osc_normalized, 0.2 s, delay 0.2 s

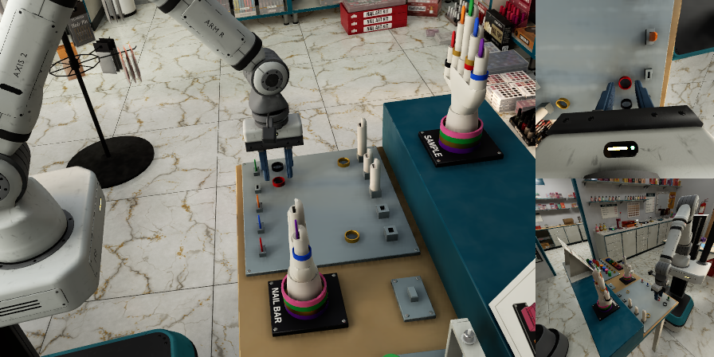R 547 50 29, -1 0 -100, -99 14 1, 36. Camera 430 -781 649, 9 79 -60, 97 -20 -12

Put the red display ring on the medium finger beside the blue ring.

[-0.005, 0.003, -0.040, 0.000, 0.000, 0.000, 0.35]
